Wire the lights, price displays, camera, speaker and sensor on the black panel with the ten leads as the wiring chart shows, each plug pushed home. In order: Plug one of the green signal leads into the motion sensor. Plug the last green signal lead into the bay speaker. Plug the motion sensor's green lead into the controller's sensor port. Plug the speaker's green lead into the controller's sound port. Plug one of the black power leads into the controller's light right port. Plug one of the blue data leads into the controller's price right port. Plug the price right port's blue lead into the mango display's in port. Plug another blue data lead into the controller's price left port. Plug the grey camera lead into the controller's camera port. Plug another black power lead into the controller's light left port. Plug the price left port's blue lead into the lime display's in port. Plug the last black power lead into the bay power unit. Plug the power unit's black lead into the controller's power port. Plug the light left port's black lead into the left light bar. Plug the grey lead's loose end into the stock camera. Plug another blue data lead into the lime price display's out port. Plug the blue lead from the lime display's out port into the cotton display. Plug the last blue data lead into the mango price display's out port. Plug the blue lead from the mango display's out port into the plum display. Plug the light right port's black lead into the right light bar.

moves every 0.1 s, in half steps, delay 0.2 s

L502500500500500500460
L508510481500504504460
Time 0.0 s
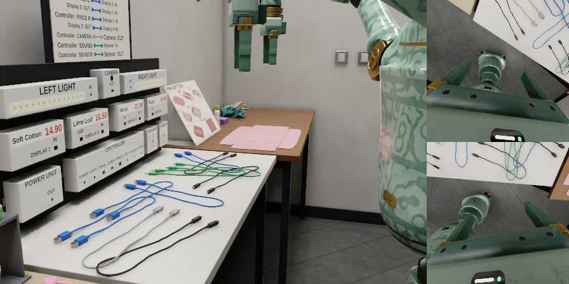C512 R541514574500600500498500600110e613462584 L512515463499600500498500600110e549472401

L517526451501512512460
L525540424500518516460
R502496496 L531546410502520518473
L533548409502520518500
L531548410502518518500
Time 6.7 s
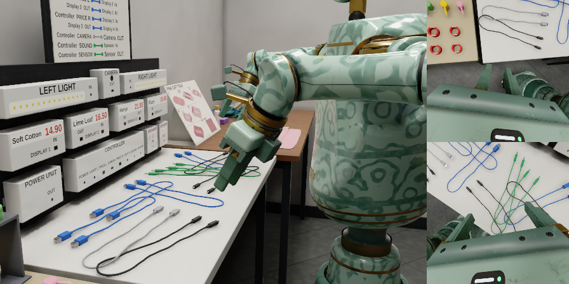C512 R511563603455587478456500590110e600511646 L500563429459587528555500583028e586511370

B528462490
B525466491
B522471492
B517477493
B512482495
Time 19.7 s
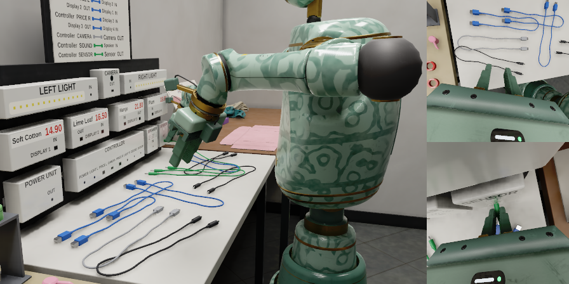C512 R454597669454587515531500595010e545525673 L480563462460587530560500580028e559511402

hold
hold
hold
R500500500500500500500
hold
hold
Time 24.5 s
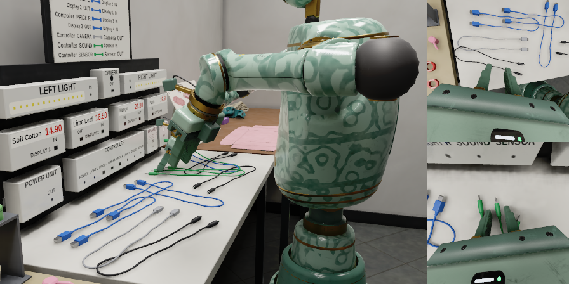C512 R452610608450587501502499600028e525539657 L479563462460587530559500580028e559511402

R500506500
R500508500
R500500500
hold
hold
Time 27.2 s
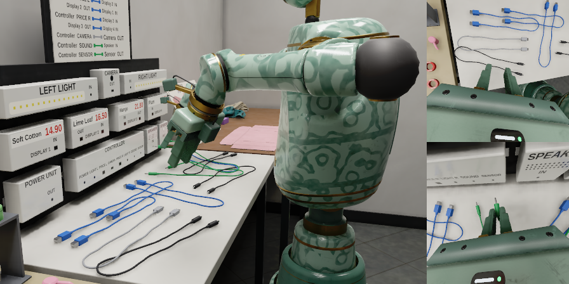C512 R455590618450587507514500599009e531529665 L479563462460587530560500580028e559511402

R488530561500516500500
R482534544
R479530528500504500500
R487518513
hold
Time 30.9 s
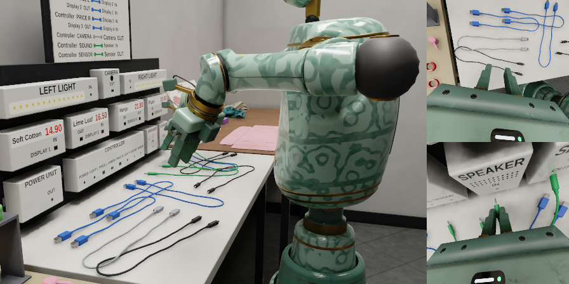C512 R453598638452587515531500595010e536530668 L479563462460587530559500580028e559511402

hold
R500498500500500502500
hold
R497500506500498498500
R495498510
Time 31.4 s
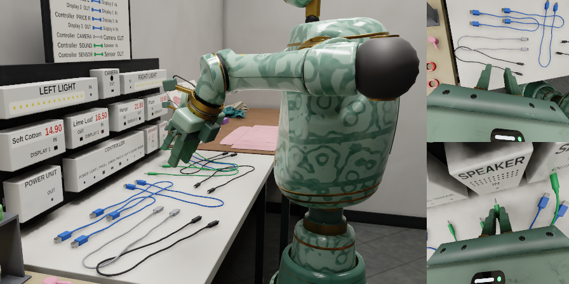C512 R453598638452587515531500595010e536530668 L479563462460587530559500580028e559511402

R495496510498500496500
R495496510
R493498509500498498500
R491498509500498498500
R491498507
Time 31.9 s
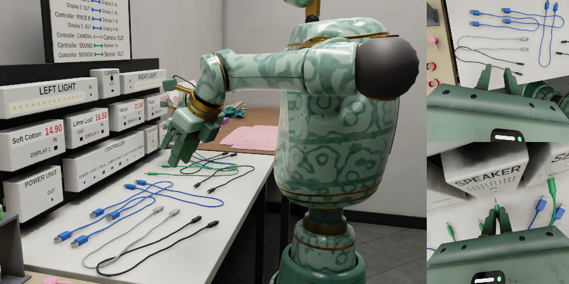C512 R452597640454588514530500595010e536530668 L479563462460587530559500580028e559511402

R491498505
R490498503
R490498501
R490500503
R490500503
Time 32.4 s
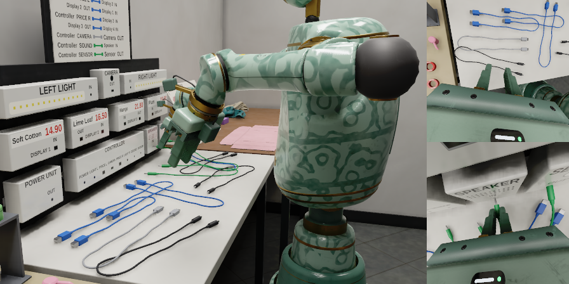C512 R449597642455588514529500596010e534530667 L479563462460587530559500580028e559511402

R489498505
R487498507
R485498507
R485498507
R481498508
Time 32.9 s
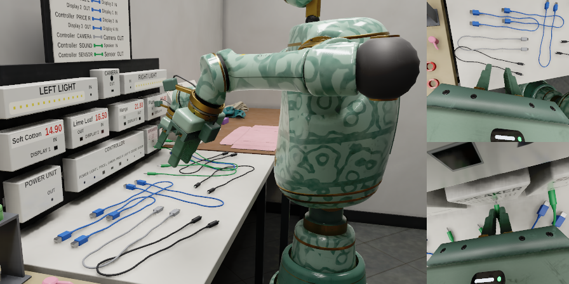C512 R447597642456589513529500596010e533530666 L479563462460587530560500580028e559511402

R477498510
R475498512
R498502502500500500500
R506500501502500502500
hold
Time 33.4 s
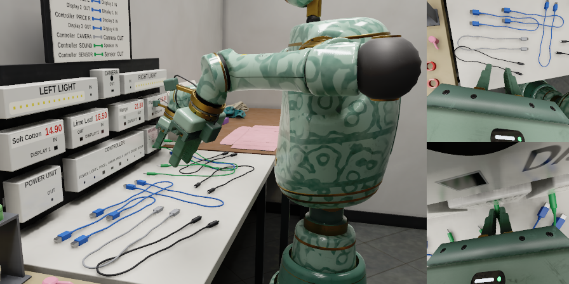C512 R446597643457589513529500596010e532530665 L479563462460587530559500580028e559511402

hold
hold
hold
R502500500500500502500
R500498502
R496498504
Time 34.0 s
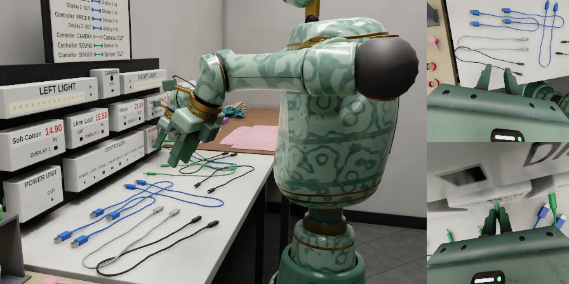C512 R446597643456589513529500596010e532530665 L479563462460587530559500580028e559511402

R491498505
R487498507
R483498508
R479498510502502504500
R475498512
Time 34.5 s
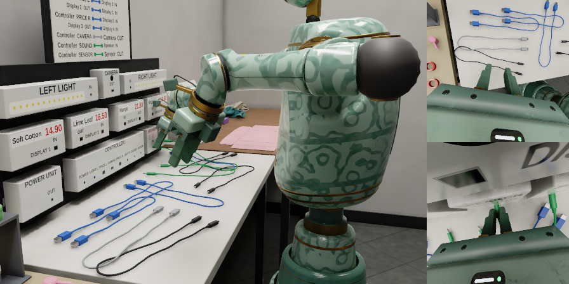C512 R446597643457589513529501596010e532530665 L479563462460587530560500580028e559511402

R473498513
R496504502500500500500
hold
hold
hold
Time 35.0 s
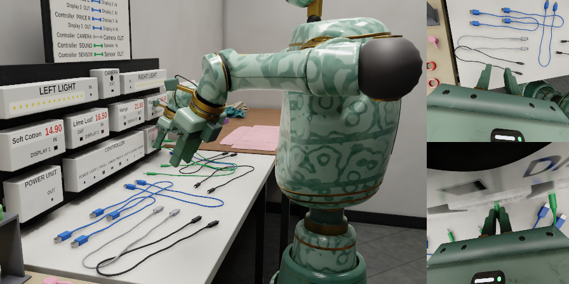C512 R446597643458590512529501596010e531530665 L479563462460587530559500580028e559511402

hold
hold
R498502502500500500500
hold
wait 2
R500500500
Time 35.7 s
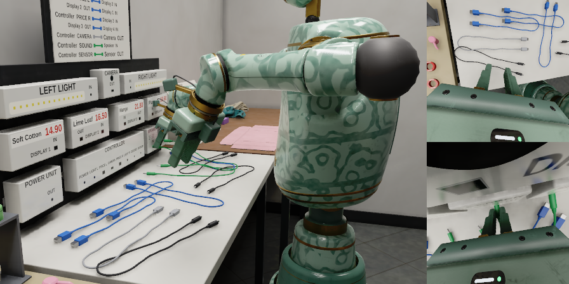C512 R446597643458590512529500596010e531530665 L479563462460587530559500580028e559511402

hold
hold
hold
R500500500500500500518
hold
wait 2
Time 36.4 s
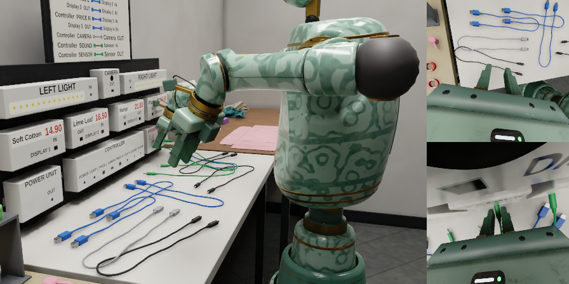C512 R445597643458590513529500596027e531530665 L479563462460587530559500580028e559511402

R506496499
R520482496
R537470487500496502500
R552466465500484502500
R555472445500474500500
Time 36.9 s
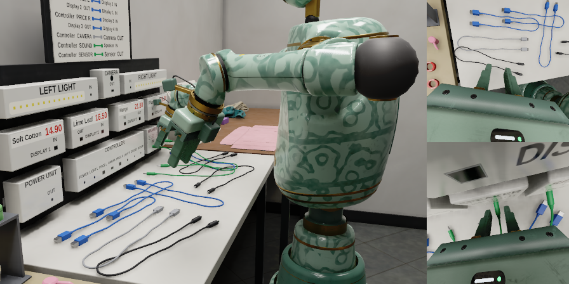C512 R448595642458590512529500596028e533529666 L479563462460587530560500580028e559511402

R540494434500468502500
R520518438502466504500
R503540452501466506500
R489552469499472506500
R484554482499480506500
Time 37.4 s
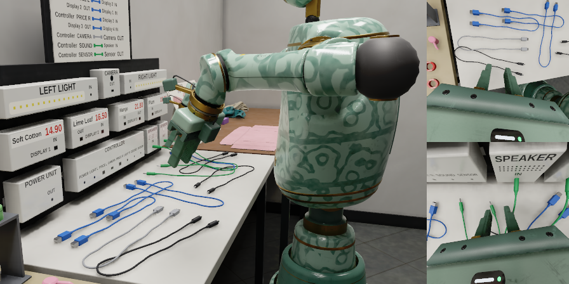C512 R457593628453588502504500600028e539528669 L479563462460587530559500580028e559511402

R485546491500488504500
R492526497
hold
R500500500
hold
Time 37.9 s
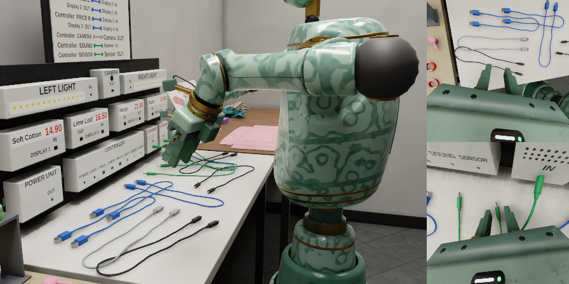C512 R454604624451587496491500600028e537534666 L479563462460587530560500580028e559511402

hold
R502502498
R506506499
R508510497
R506510499498502500500
R502510498
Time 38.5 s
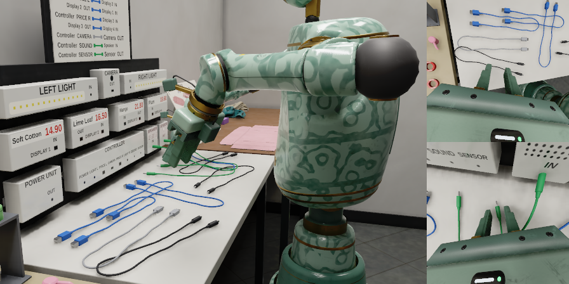C512 R455605624451587496491500600028e537535666 L479563462460587530559500580028e559511402

R500510500
R502510500
R502510500
R500510500
R500510500
